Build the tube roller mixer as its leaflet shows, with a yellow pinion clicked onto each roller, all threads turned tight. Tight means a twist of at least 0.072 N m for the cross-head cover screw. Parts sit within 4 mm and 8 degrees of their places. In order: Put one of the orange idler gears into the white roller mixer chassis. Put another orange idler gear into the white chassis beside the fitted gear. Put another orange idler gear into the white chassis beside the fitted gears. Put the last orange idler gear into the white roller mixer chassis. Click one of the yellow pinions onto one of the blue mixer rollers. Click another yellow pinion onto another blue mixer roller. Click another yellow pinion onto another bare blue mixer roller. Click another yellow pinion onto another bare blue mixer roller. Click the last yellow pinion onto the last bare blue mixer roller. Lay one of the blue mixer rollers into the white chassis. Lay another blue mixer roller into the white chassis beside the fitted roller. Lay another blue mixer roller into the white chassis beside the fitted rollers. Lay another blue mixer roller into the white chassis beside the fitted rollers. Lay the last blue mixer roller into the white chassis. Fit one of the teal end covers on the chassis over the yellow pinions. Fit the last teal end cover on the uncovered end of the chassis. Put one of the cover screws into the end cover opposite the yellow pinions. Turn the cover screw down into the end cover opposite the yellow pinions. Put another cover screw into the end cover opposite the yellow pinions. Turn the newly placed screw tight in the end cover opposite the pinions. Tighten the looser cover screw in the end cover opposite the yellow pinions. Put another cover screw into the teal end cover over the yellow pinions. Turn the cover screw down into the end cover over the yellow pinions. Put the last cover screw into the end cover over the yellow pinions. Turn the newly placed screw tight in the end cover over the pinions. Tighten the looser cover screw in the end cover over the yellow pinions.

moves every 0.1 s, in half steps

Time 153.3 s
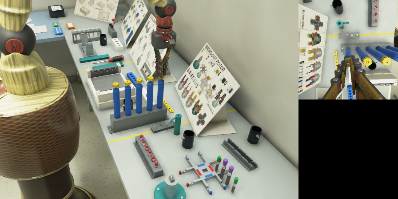C535 R517652520500600500407500462009e442513496

hold
hold
hold
hold
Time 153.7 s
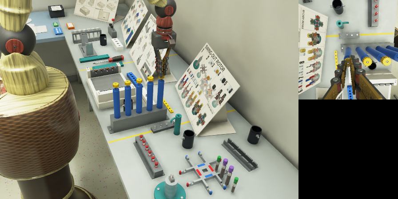C535 R517652520500600500407500462009e442513496

hold
hold
R499496498500500500526
hold
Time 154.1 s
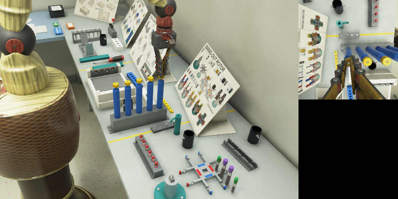C535 R517652520500600500407500462009e442513496

hold
hold
R498498497
hold
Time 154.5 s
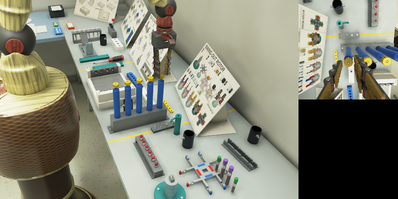C535 R517652520500600500407500462034e442513496

hold
hold
R499500498
R499506498
R499512498
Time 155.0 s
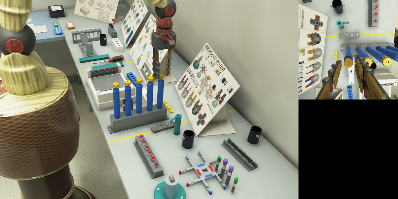C535 R517654520500600500407500462035e442513496

R499512498
R499506498
R498500497
hold
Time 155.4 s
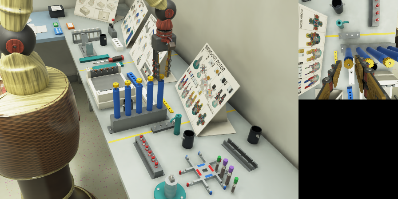C535 R517655520500600500407500462035e443514496

R498498497500500500465
hold
hold
R499496498
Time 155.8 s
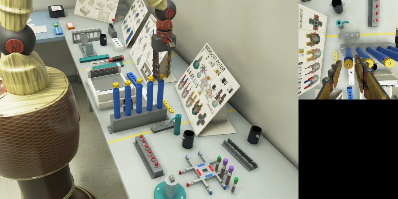C535 R517655520500600500407500462033e443514496

hold
hold
hold
hold
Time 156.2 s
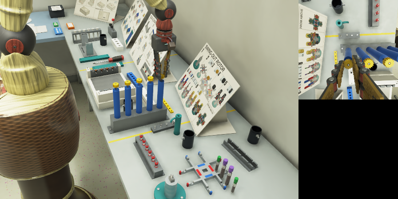C535 R517655520500600500407500462021e443514496

hold
hold
hold
hold
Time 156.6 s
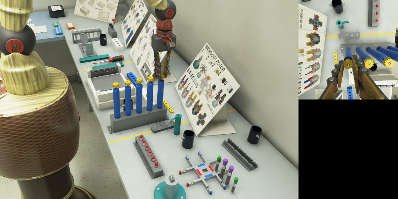C535 R517655520500600500407500462020e443514496

R499496498
R499492498
R499486498
R498478497
R498474497
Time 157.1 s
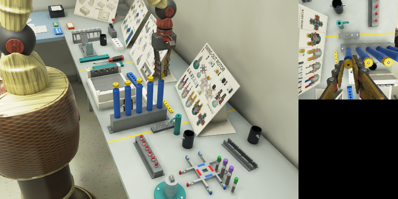C535 R517653520500600500407500462020e442514496

R498476497
R499484498
R499492498
hold
